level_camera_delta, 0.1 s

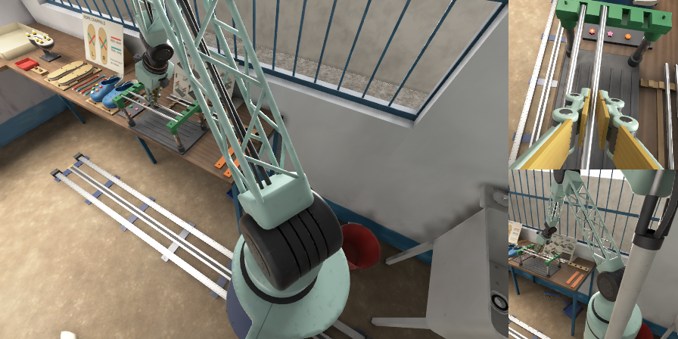R -483 636 864, -45 85 27, 51 0 86, 11. Base. Camera 843, 0 81 58, 100 0 0

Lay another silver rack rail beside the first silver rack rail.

R500505500500500500489 B500500500
